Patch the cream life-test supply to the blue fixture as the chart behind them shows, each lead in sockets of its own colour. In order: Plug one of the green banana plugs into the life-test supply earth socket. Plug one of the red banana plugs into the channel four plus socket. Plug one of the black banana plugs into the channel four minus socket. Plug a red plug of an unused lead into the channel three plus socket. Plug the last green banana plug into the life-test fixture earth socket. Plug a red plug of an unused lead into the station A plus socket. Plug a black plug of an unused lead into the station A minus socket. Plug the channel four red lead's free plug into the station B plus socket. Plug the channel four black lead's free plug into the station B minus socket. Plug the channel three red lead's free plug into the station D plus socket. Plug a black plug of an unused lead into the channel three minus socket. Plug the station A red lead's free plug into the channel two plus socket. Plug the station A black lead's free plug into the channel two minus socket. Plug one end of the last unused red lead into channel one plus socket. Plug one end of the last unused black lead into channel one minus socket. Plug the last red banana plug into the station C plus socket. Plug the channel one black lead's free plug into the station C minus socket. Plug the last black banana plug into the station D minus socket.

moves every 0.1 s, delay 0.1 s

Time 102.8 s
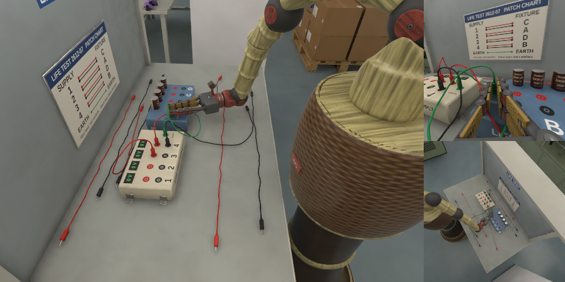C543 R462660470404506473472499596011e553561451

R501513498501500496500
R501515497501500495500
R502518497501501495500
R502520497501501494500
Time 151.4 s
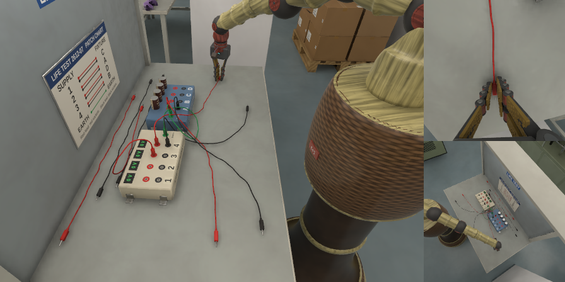C543 R511676568499600509406496533012e562561481

hold
hold
hold
hold
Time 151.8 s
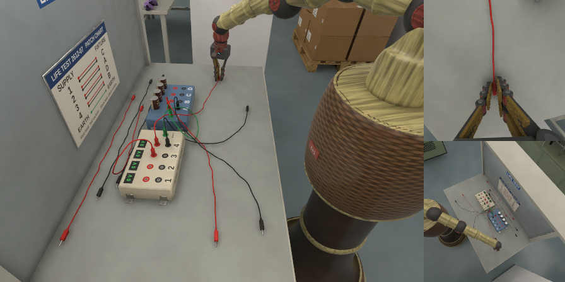C543 R511676568499600509406496533011e562561481

R501489496
R500478494500500501500
R496465491497502504500
R495462484493505507500
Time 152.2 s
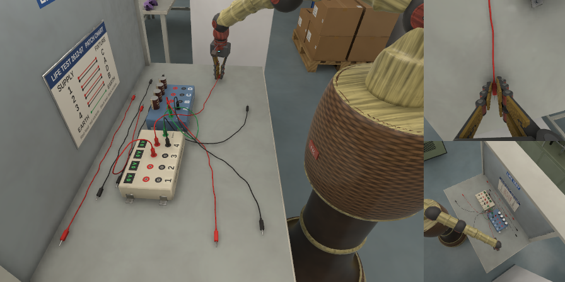C543 R510673567499600509406496533011e562556481

R492464478489507511500
R489467474487507513500
R487471472486508513500
R486474472486508513500
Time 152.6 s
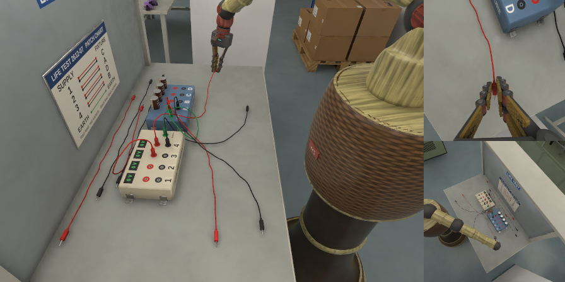C543 R506658558483598495411487543011e565540481

R485478471486508514500
R486480470486508514500
R486482471487508514500
R486483471487508514500
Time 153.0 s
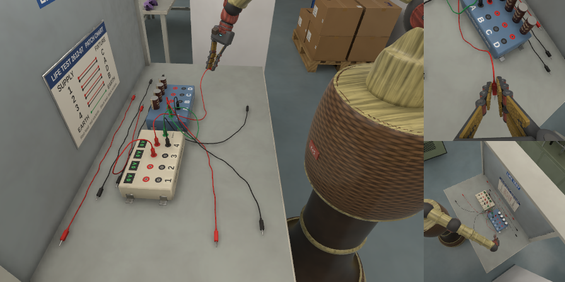C543 R499650546464591480420481556011e568532481

R486485471486508514500
R485486471486508514500
R484487472487507514500
R485488471487508514500
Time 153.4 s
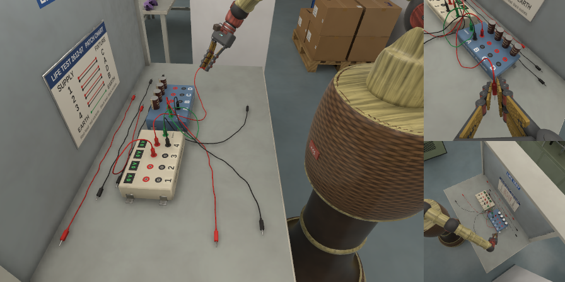C543 R493644534445578470431478569011e571528480

R485488472487508514500
R485489471487508514500
R484490471487508515500
R483492471486508515500
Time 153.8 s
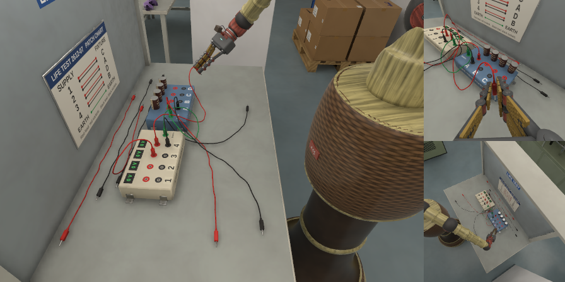C543 R486640523428560465444479580011e573528478

R482493470486508514500
R481493470487508514500
R480494469488508514500
R479496470487508514500
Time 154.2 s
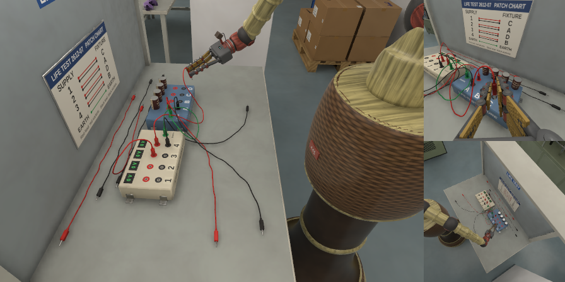C543 R479638512416540464455485588011e572532475

R476501471487508514500
R474507474488507513500
R475513480490507512500
R478518487492506509500
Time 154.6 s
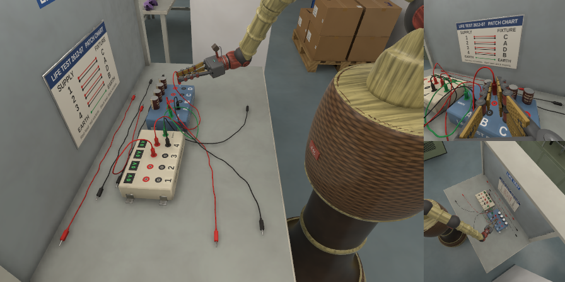C543 R467640499406515469468495595011e567542471

R484521493495504506500
R488521497
R493517498
R496511499
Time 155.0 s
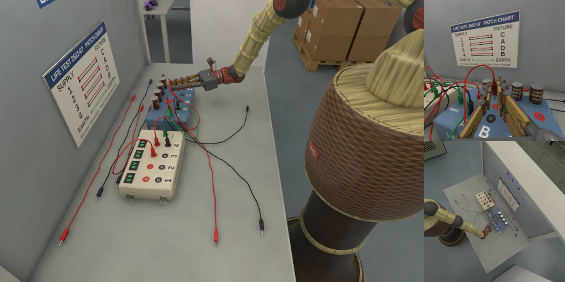C543 R461648497404507472472499596011e562557468

R499504500
R500500499e503511494
hold
R501498499
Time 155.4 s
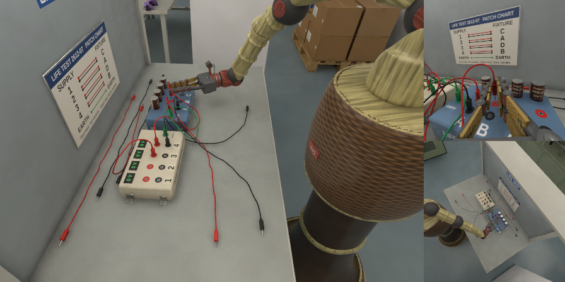C543 R459652497404507473473499596011e562561467

hold
hold
hold
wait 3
R501498500
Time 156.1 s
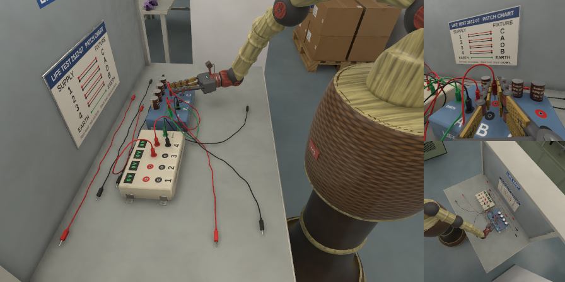C543 R460652497404507473473499596011e563562467

R500498501
hold
R501497499
hold
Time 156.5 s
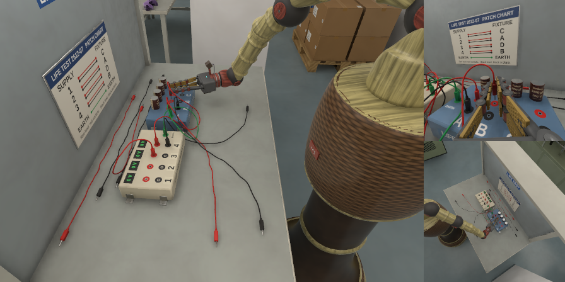C543 R459652497404507473473499596011e563562467

hold
R501501499
R501504498
R501505498
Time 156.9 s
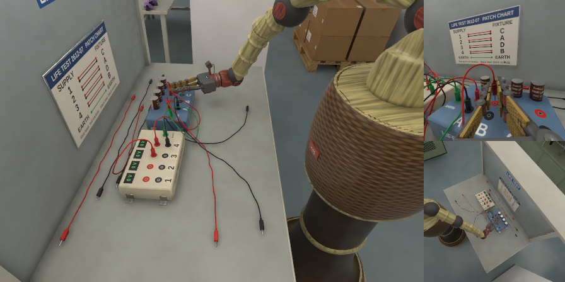C543 R459653497404507473473499596011e563562467

R501504499
R502503499
R502502499
R501501499
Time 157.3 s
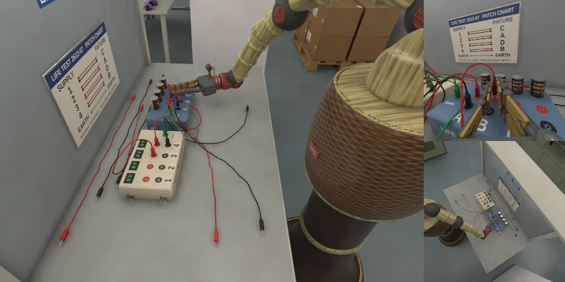C543 R459655497404507473473499596011e563565467

R501502499
hold
hold
hold
